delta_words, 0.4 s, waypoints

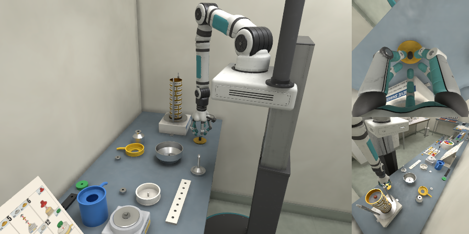R 154 686 1313, 0 100 0, -97 0 24, 39, tips 0 -27 147, 26 -8 147, 16 23 146, -16 22 147, -27 -9 146. Base. Camera 749, 0 41 91, 100 -1 0

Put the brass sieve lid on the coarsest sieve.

R down 32 tipaway 0 close 13t500508500i493502500m496495500r504495500l505502500 B500500500
